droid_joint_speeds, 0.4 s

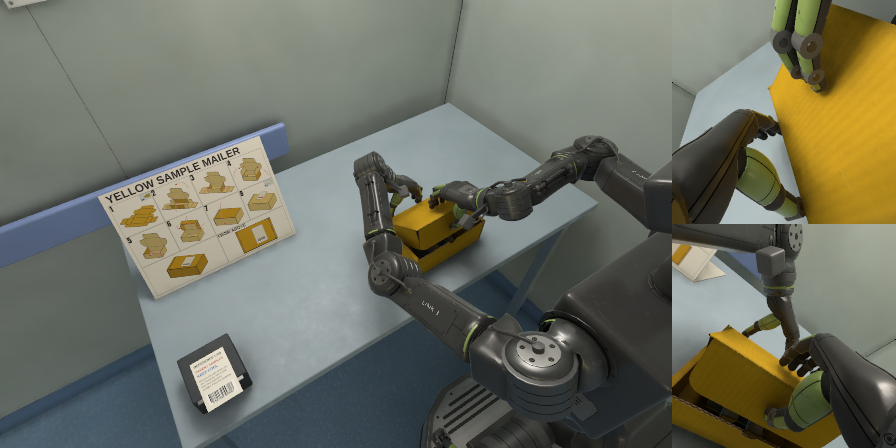R joints 81 21 -84 121 31 -98 88, 468 3 922, 26 3 -97, 96 5 26, 59, tips 14 9 124, 21 82 125, 4 84 125, -12 81 121, -28 83 109. L joints 68 8 -46 47 79 -86 -54, 585 29 848, -10 -1 -99, -10 99 0, 94, tips 15 8 123, 21 -97 126, 4 -106 126, -13 -107 122, -27 -103 103. Torso joints 340. Base. Camera -11 554 1687, 59 -30 -75, -50 -86 -5

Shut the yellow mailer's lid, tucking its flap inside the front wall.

[-0.05, 0.01, -0.12, 0.10, -0.16, -0.02, 0.11, 0.56, 0.001, 0.010, 0.000, 0.000, -0.007, 0.000, 0.000, -0.007, 0.000, 0.000, -0.010, 0.000, 0.000, -0.010, 0.000, 0.00, 0.00, 0.00, 0.00, 0.00, 0.00, 0.00, 0.03, 0.000, 0.000, 0.000, 0.000, 0.000, 0.000, 0.000, 0.000, 0.000, 0.000, 0.000, 0.000, 0.000, 0.000, 0.000, 0.001, 0.000, 0.000, 0.000]
